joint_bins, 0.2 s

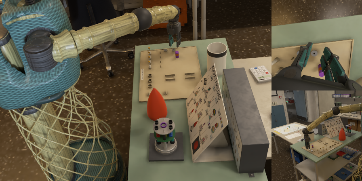R joints 87 -21 53 46 -66 -64 5, 782 352 62, 0 -1 -100, 83 -55 1, 38. Torso joints 796. Base. Camera 419 -1478 1349, 2 74 -67, 98 -14 -13

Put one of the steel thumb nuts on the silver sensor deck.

130 132 126 138 127 133 133 86 128 128 128 128
